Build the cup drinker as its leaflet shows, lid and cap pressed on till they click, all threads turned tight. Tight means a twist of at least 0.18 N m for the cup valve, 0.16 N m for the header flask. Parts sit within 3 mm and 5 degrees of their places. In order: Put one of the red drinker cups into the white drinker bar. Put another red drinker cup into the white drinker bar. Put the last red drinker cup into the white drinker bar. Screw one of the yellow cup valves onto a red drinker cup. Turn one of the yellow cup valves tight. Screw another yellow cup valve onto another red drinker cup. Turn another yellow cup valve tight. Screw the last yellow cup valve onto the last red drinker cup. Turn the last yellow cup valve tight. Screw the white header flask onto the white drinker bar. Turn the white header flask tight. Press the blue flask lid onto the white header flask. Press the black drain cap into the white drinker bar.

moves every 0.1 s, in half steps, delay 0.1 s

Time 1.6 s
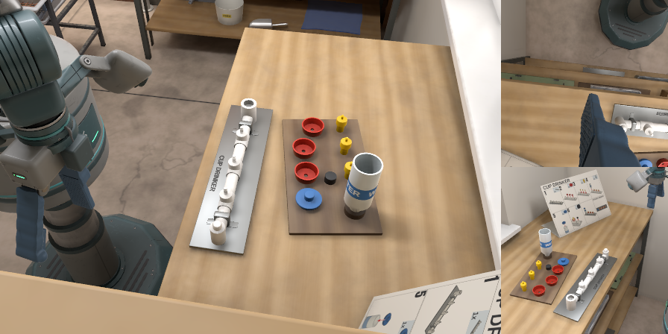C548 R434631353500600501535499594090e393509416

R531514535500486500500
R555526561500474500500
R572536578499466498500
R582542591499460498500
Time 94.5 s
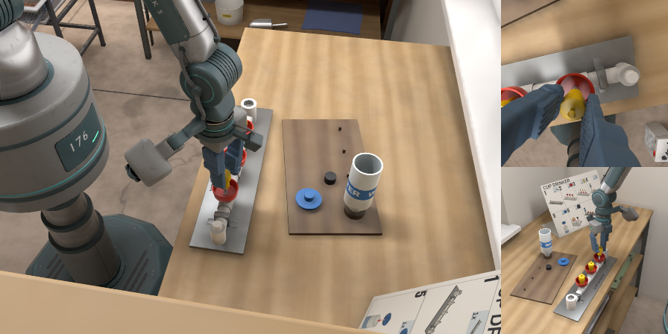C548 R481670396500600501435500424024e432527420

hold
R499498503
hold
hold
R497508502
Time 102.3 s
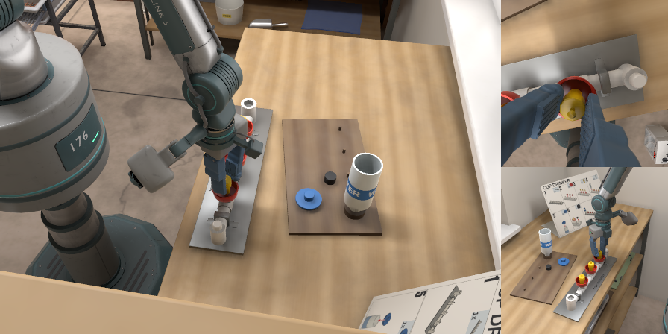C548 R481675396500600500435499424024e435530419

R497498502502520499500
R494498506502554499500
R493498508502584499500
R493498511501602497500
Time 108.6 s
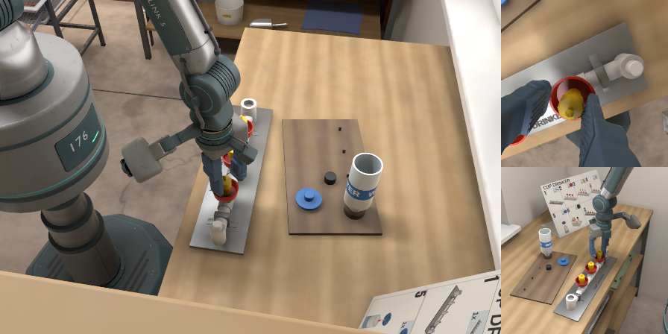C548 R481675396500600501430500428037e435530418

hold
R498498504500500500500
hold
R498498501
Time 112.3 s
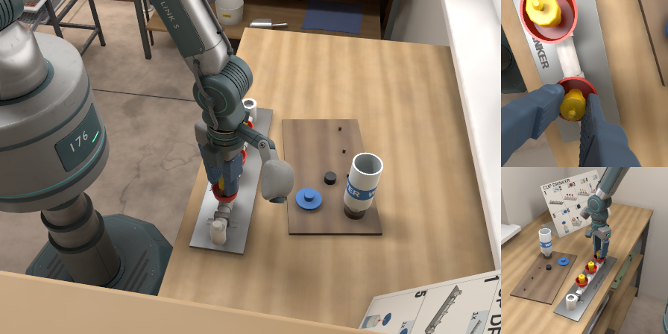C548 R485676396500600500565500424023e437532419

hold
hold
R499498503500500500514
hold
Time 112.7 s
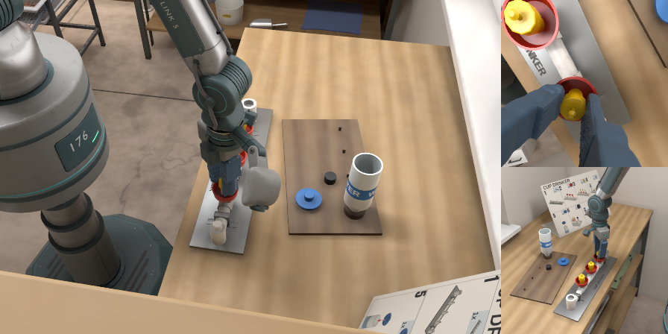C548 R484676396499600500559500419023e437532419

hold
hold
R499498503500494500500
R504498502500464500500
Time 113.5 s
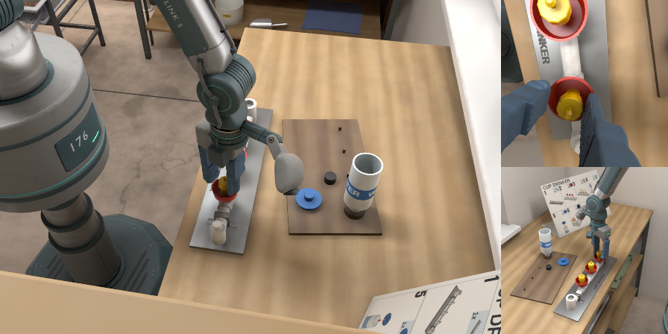C548 R486675397499600500589500453037e438532419

R498498517500384500500
R496498516500386500500
R493498516500386500500
R489496513500384500500
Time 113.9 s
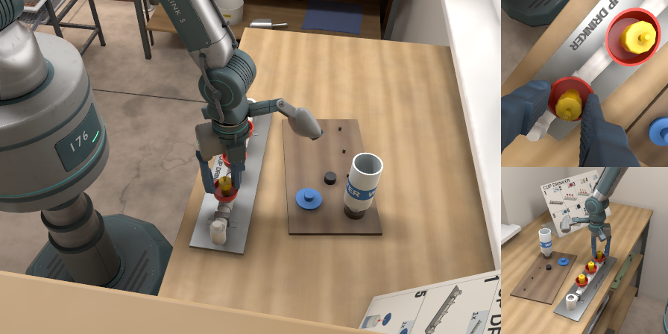C548 R486676400500600499593501537037e438532421

R486496512501384502500
R484498509501386502500
R484498504501386502500
R481498499501386502500
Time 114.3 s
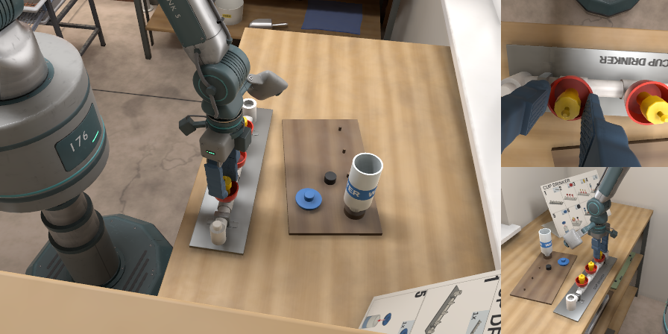C548 R484676403500600499521501598037e437530422

R480498498500384500500
R484498496498384501500
R484498493499384503500
R487498489499386503500
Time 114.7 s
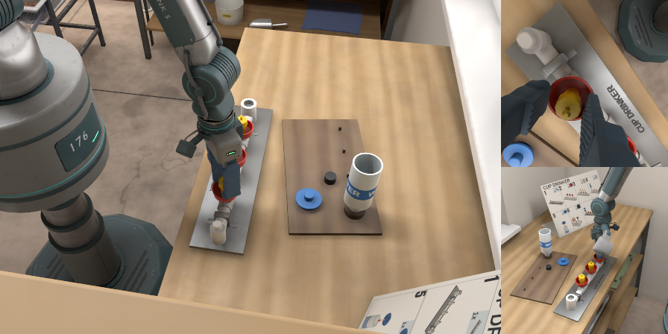C548 R480676402501600499439501579037e435529421

R489498485499386503500
R494496485498384501500
R497496486498384501500
R501498486498386501500
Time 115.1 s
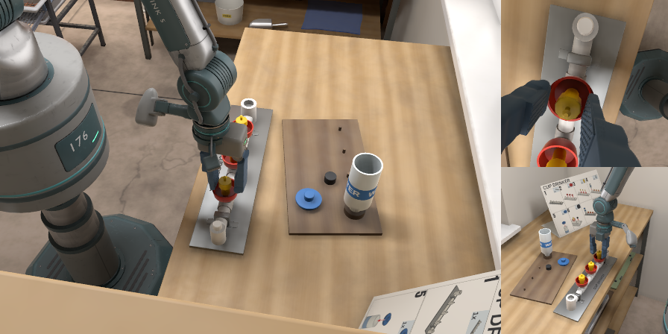C548 R479676399500600500401500516037e435529420

R505498488498388501500
R507498492498400501500
R507498496498420501500
R504498500500454500500
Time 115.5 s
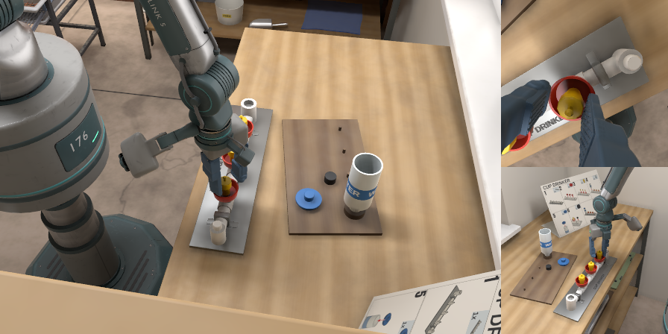C548 R480676396500600500426500433037e435530418

R500498500500484500500
hold
hold
R499498503499502498463
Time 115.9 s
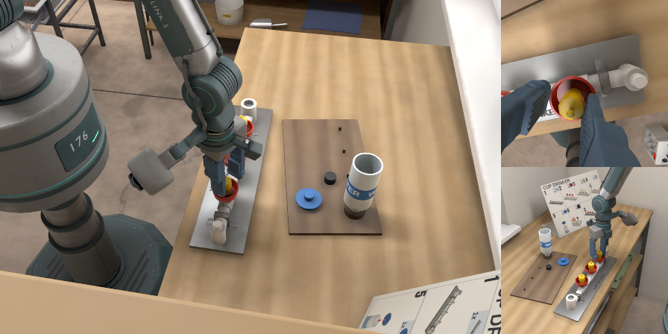C548 R481676396500600500436500423037e435531418

hold
R498498501500500500500
hold
hold
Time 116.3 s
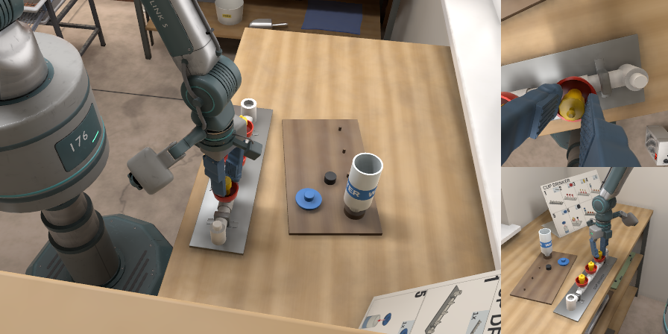C548 R481676396500600500435500424024e435531419

hold
R498498501502506499500
R495498503502536499500
R492498507502570499500
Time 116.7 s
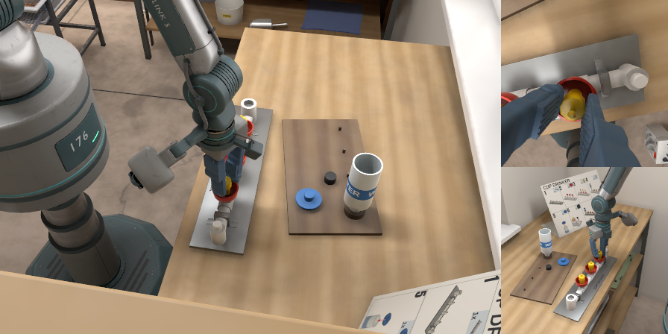C548 R481676397499600499432499427023e436531419

R493498511501596497500
R494498513502610496500
R496498514502614496500
R498498513502616496500
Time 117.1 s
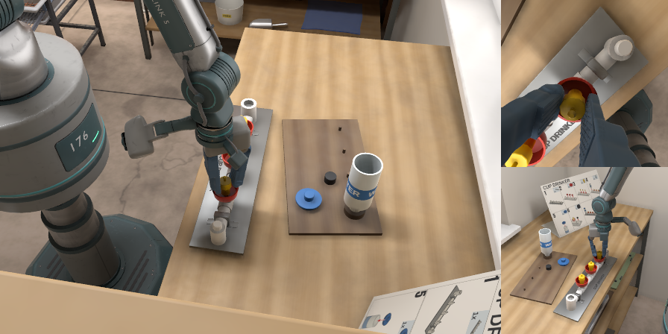C548 R480676399499600499400499492024e435530420

R501498513502616496500
R502496512501616495500
R506498510501616495500
R508496509501616495500
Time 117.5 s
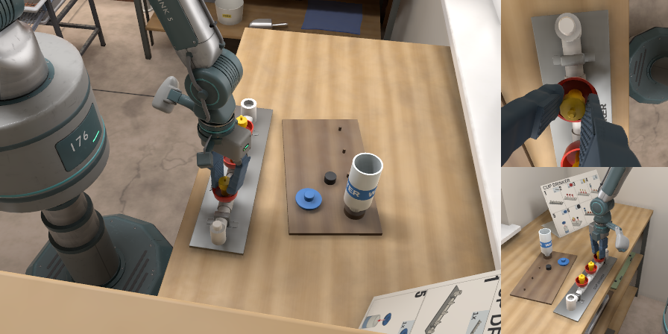C548 R481676401499600499429500571024e436530421

R508496507500616496500
R509496504500614496500
R510496501498614497500
R509496500498616497500
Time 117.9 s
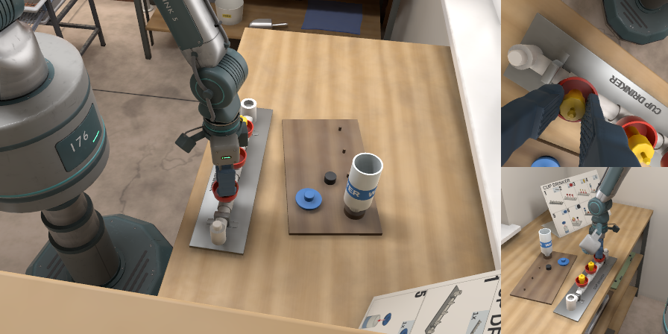C548 R483676402499600500508500600024e437531421

R508496498498616497500
R506496494496616498500
R505496493497616499500
R502496492497616499500
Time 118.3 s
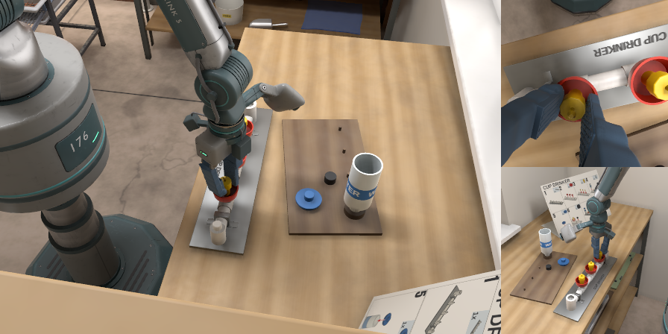C548 R485676400500600500581500559024e438532421

R501496490497616499500
R500498491497614499500
R498498492497602499500
R496498493499582498500
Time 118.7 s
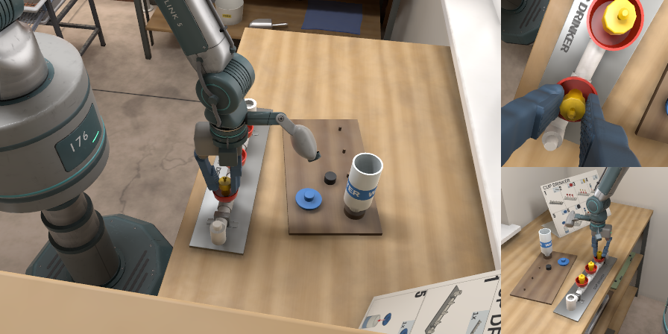C548 R486676398500600500598500478024e438532420

R496498498500550500500
hold
hold
hold
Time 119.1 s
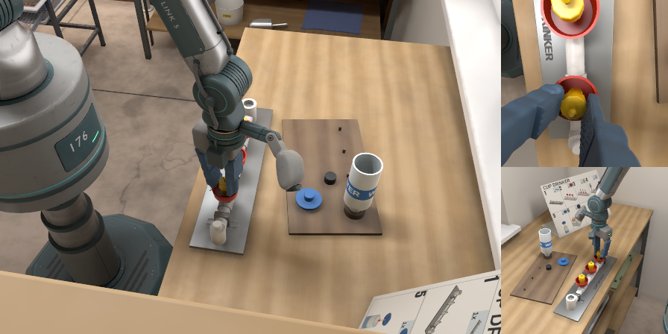C548 R485676397501600499587499451023e437532419

R500498504501502502516
hold
hold
hold
hold
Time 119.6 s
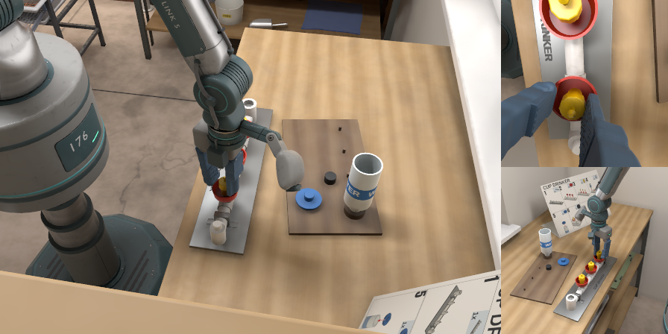C548 R486676397500600500587500451040e438532419

hold
hold
hold
R500480500500500500533
R503460498
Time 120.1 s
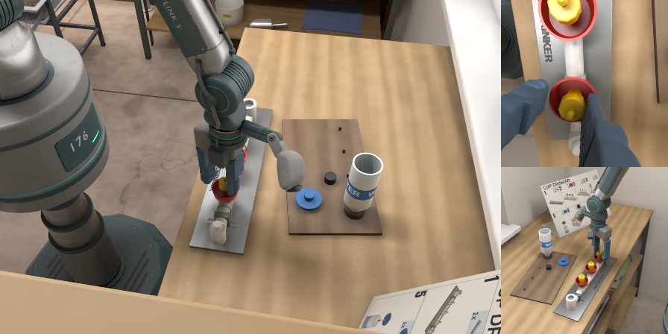C548 R486676397500600500587500450040e438532419

R504438500
R505428501500494500500
R524434505498478501500
R547448505498458501500
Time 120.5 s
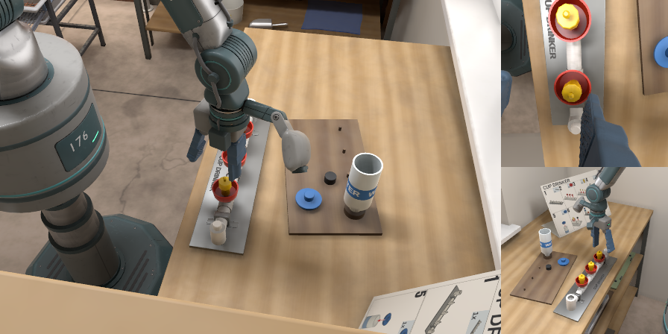C548 R488661397500600499590500457073e431525423

R577460509500434500500
R596466512500414500500
R610472515500402500500
R615478515500398500500
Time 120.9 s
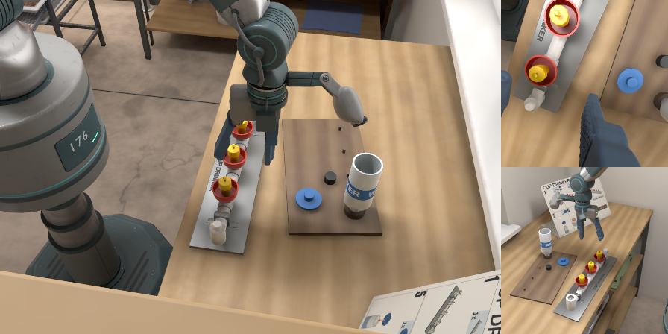C548 R508654399499600499599501515073e438531425

R616480514500396500500
R616482514500396500500
R612484514502398499500
R606490516502404499500
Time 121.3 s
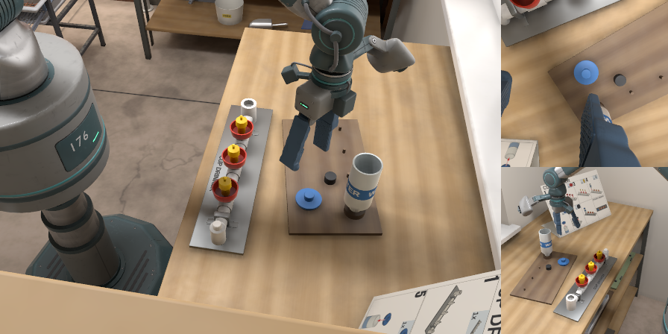C548 R533651402499600499560502580073e451545427

R589496511501420497500
R571504508501436497500
R546510504501456497500
R524514502499476498500
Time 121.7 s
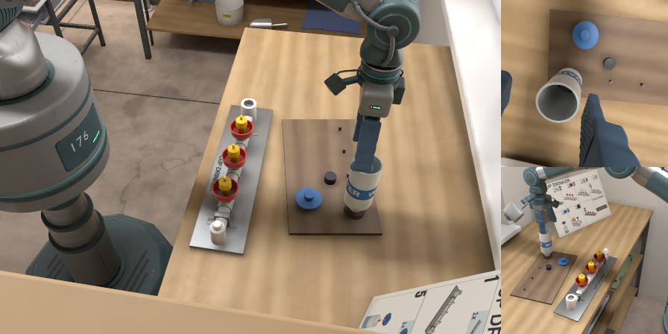C548 R550651404500600499514501599073e461561427

R508508502499490498500
R501502502
hold
hold
hold
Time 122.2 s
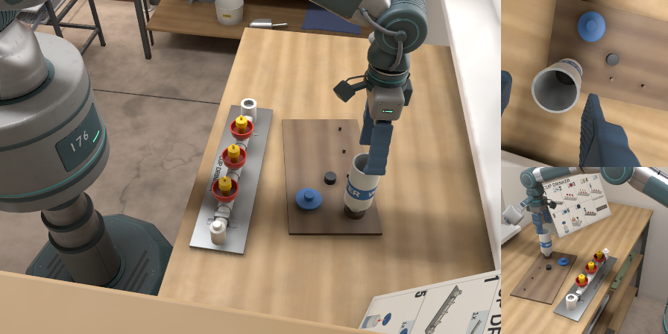C548 R551653404500600499509501600073e462563427

hold
R495496499
hold
R496496498
hold
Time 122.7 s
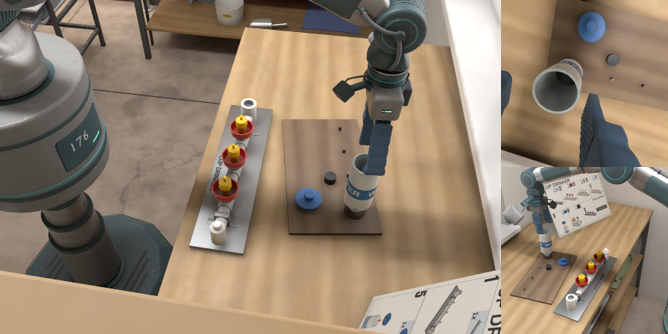C548 R551653404500600499509501600073e462562427

hold
hold
R496510500
R494524501503500501500
R494534501
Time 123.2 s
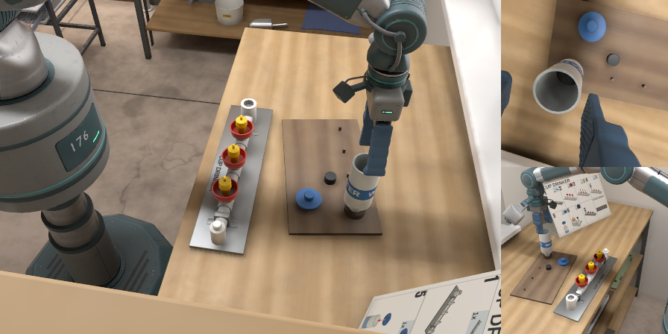C548 R551654404500600499509501600073e462563427

R496536498
R495538499
R496536498
R496530498
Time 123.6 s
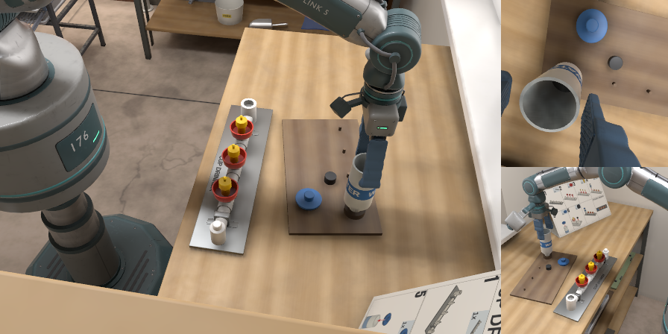C548 R550663404500600500509500600073e463568426

R497524495
hold
R497500499
hold
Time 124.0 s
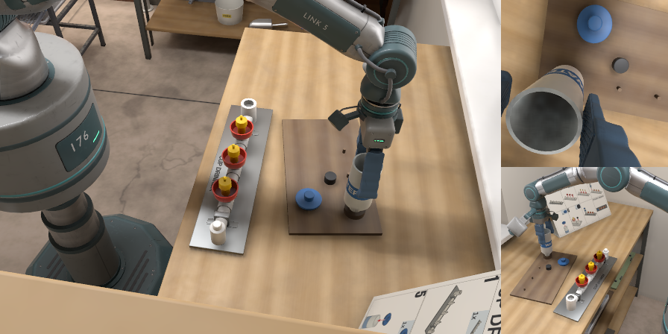C548 R550668403500600500509500600073e464570425

hold
R497496499500500500460
R497498499500500500460
R497498499499500498460
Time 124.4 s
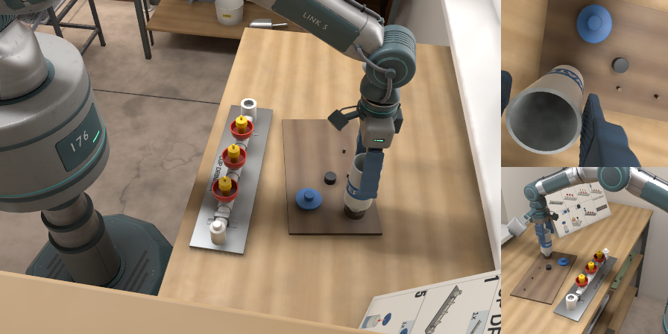C548 R550667403500600500509500600070e464569426

R496498500499500498490
R497494499500498500490
R497478499500500500490
R497460502500500500490
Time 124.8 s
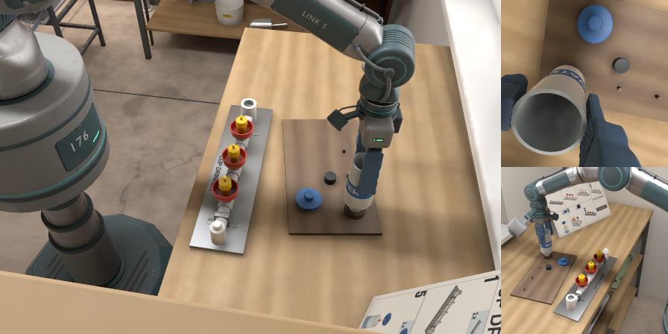C548 R550667403500600500509500600059e464569426

R494444510500494500500
R488442523500482500500
R475446549500462500500
R461454573500442500500
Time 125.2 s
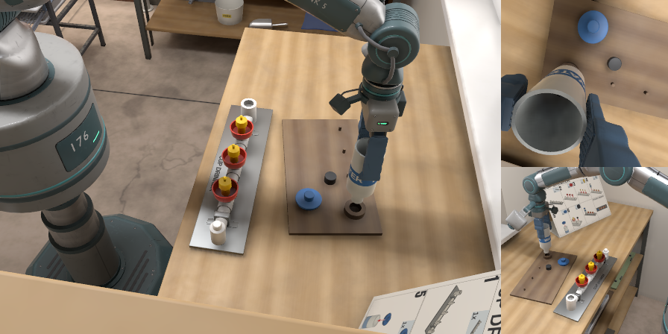C548 R549656406501600500499500600059e460558429

R445462589499426503500
R429470593499414503500
R418476591501410502500
R410478584501408502500
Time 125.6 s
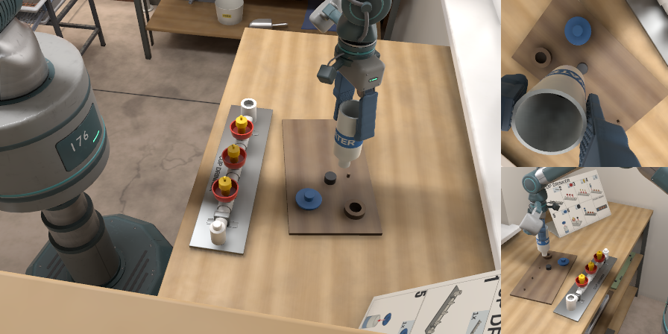C548 R537649425501600499444501583059e450540439

R405480575500408504500
R401482573500408504500
R399482569501410502500
R398484567501410502500
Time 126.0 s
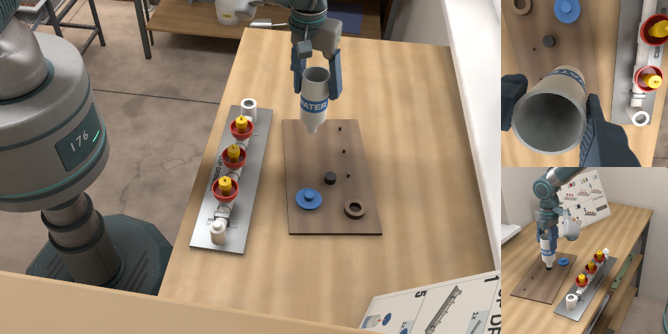C548 R517646442501600500404501528059e436525447

R398488567499410503500
R404496566499414503500
R421508559499428503500
R439520546501442502500
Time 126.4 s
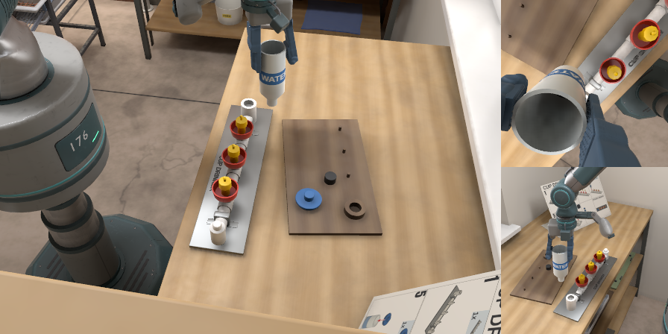C548 R496645457501600500407501464059e424517453

R463528528501464502500
R480528514501482502500
R491518505
hold
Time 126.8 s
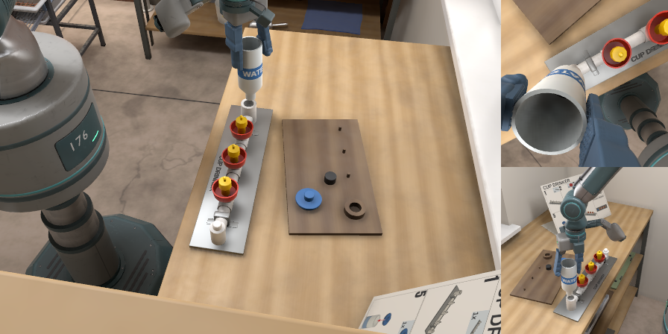C548 R490651462500600500418500443059e425517455

R497496499500500500500
hold
R497498499
R495506499
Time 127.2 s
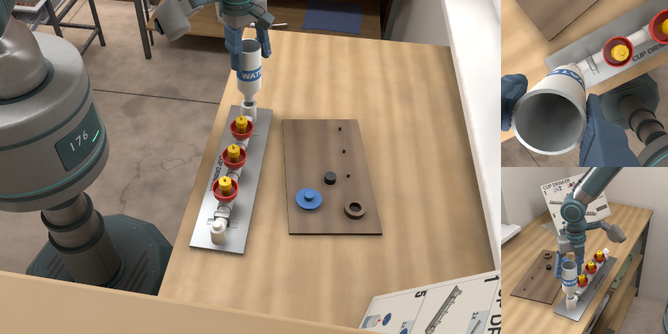C548 R490651462500600500418500443059e425517455

R495514499499500503500
R496518498
R497516499500500500500
hold
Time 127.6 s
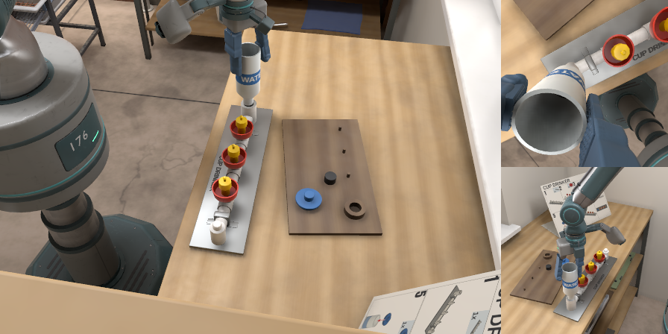C548 R490655462498600500418498443059e428519456

R496500500
hold
hold
R491500508502534499500
R488500516502572499500
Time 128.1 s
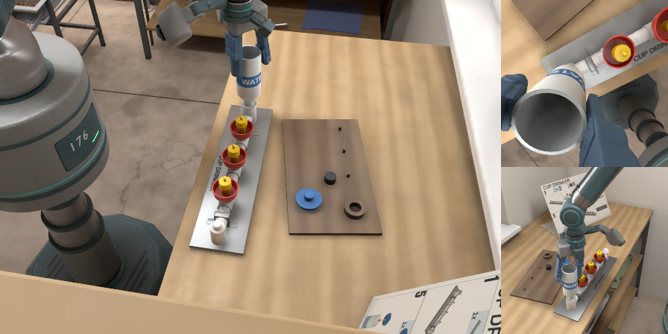C548 R490655462498600500418498443059e428519456

R490500522502598499500
R493500527502608499500
R498500529502614499500
R504500528502616496500
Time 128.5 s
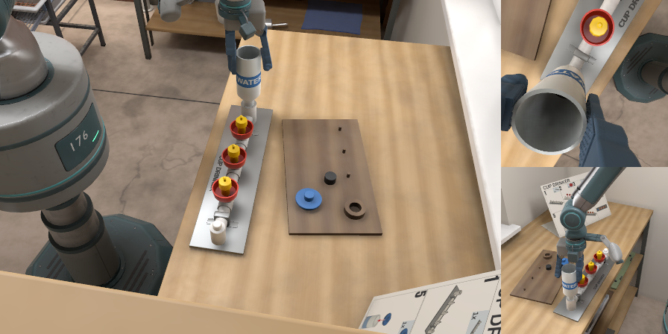C548 R488655466498600500400498506059e428519458

R509500525502614496500
R515500522502614496500
R519500517502616496500
R520500511501616495500
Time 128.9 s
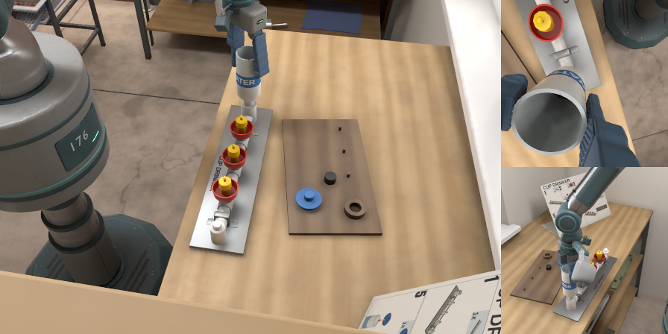C548 R491655471498600500439499579059e429520460

R524500505500616496500
R523500501500616496500
R522500494500616496500
R521500488498616497500
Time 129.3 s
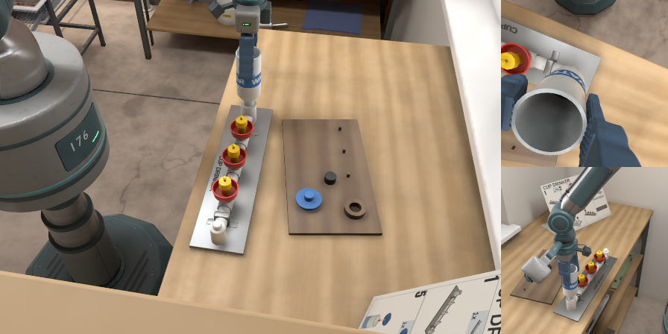C548 R497655473499600501531499595059e432523460

R518502483498618497500
R513502479498618497500
R507502475496616498500
R503502473496616498500
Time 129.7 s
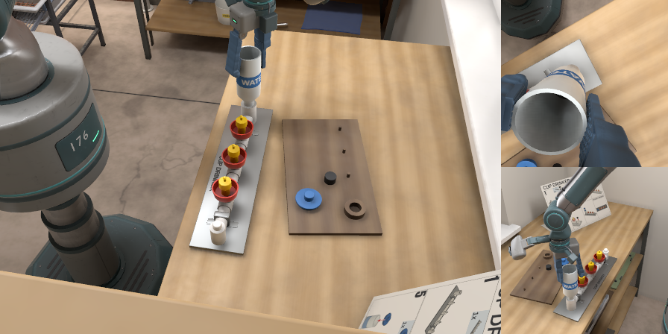C548 R501655469500600501592499538059e434524458

R496502472497618499500
R490502471497618499500
R483502475497618499500
R480502477497614502500
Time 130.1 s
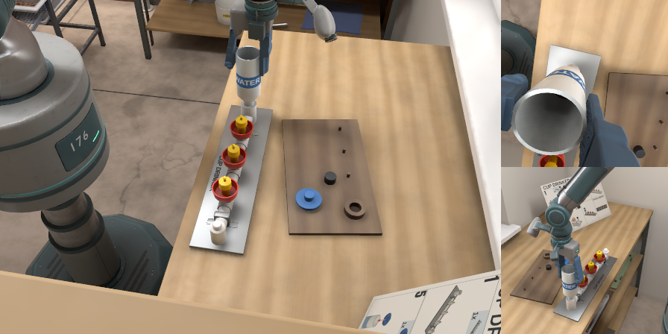C548 R501655463501600500589499454059e434523456

R477500483498600501500
R477500488498582501500
R484500493498548501500
R490500499
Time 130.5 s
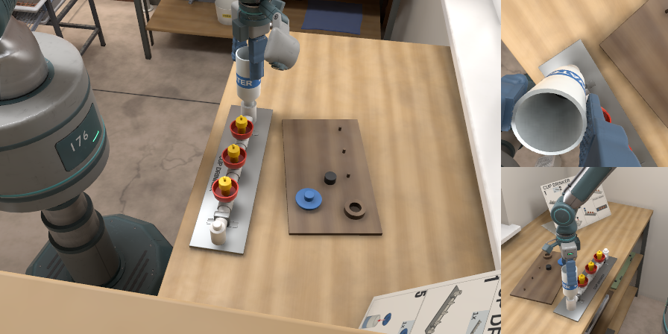C548 R499656460501600500545499411059e432522455

hold
hold
R493500500499500503513
hold
hold
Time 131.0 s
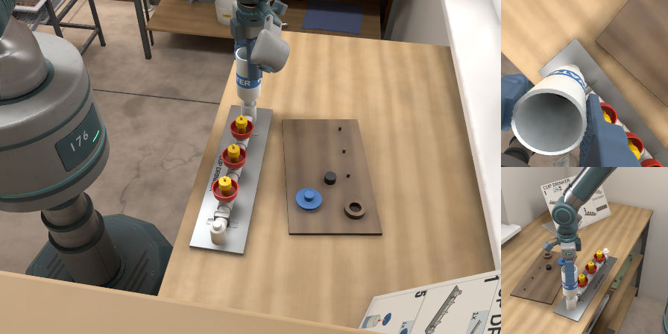C548 R498656460500600499538499408062e432522455

R494500501498500501500
hold
hold
R499500503500482500500
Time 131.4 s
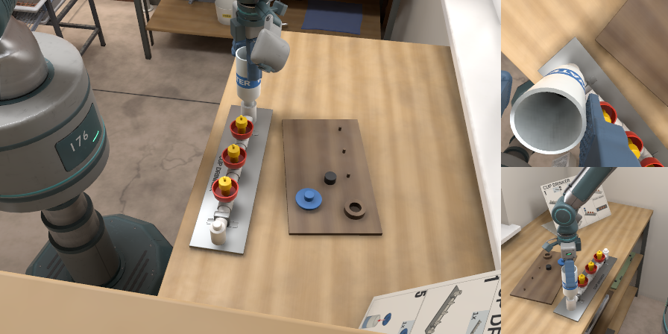C548 R498656460500600499538499408072e432522455

R509500504500448500500
R517500509500416500500
R519498517501396502500
R516496523501386502500
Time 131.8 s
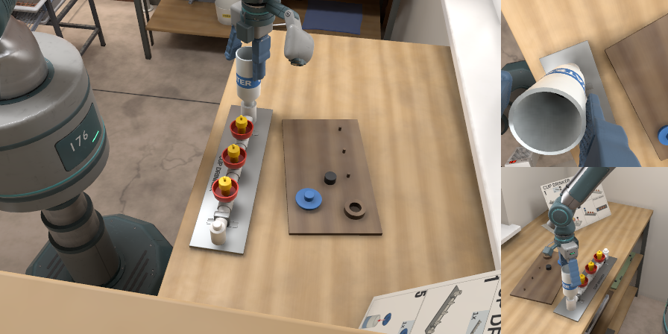C548 R501656462499600500581500442072e435524456

R509496527500384500500
R501496530499386498500
R494496529502386499500
R488498528502386499500
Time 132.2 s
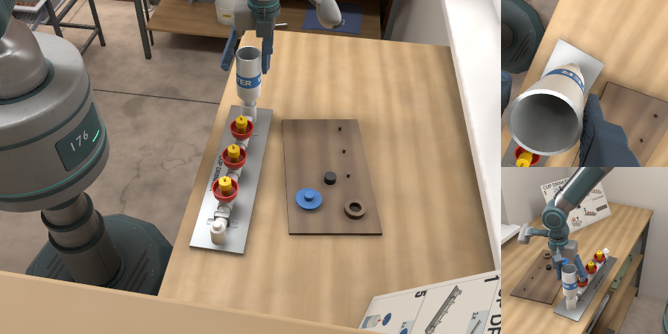C548 R503656468500600499599501513072e435525458

R484498525500386500500
R478496522500386500500
R473496518501384502500
R469498511501386502500
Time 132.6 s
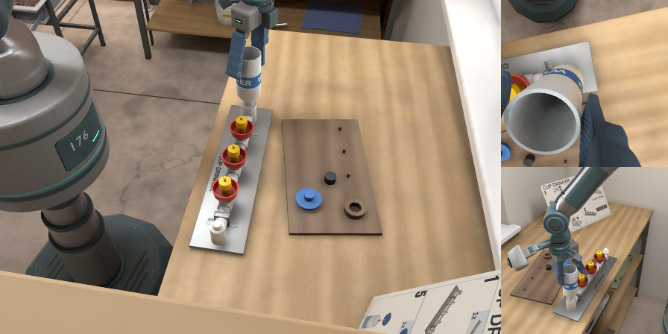C548 R498656473500600499544501590072e433523462

R466498505501386502500
R465496499501386502500
R467496491500386500500
R469498486500384500500
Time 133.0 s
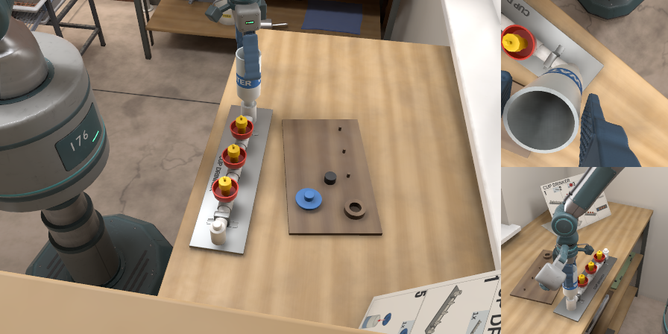C548 R492656474501600499461501592072e429520461

R473498481501384502500
R479498475499386503500
R485496469498386501500
R489496469498386501500
